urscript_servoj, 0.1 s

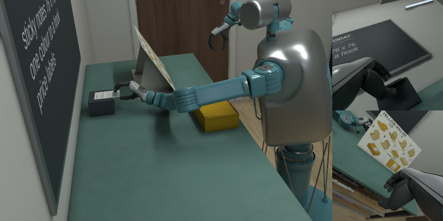R joints 150 90 -107 129 94 -76 21, 454 -343 957, 0 0 -100, 94 34 0, 31, tips 15 24 125, 21 70 125, 4 70 125. L joints 100 32 -111 86 -30 -75 132, 776 201 897, 93 4 -37, -36 -20 -91, 32, tips 15 -23 124, 21 -70 126, 4 -70 126. Torso joints 141. Base. Camera -20 1541 1582, 35 -82 -46, -93 -36 -6
servoj([2.6220, 1.5793, -1.8641, 2.2448, 1.6395, -1.3229, 0.3584]) # right
rq_move(172) # right
set_thumb([0.015, 0.024, 0.125]) # right
set_index([0.021, 0.070, 0.125]) # right
set_middle([0.004, 0.070, 0.125]) # right
servoj([1.7450, 0.5637, -1.9389, 1.4973, -0.5180, -1.3009, 2.3024]) # left
rq_move(171) # left
set_thumb([0.015, -0.023, 0.124]) # left
set_index([0.021, -0.070, 0.126]) # left
set_middle([0.004, -0.070, 0.126]) # left
set_torso([0.141])
set_base([0.000, 0.000, 0.0000])

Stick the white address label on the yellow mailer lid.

servoj([2.6245, 1.5797, -1.8613, 2.2449, 1.6424, -1.3258, 0.3585]) # right
set_thumb([0.016, 0.024, 0.125]) # right
set_index([0.022, 0.070, 0.125]) # right
set_middle([0.004, 0.069, 0.125]) # right
servoj([1.7509, 0.5609, -1.9419, 1.4800, -0.5153, -1.2870, 2.3105]) # left
rq_move(172) # left
set_index([0.021, -0.069, 0.126]) # left
set_torso([0.140])
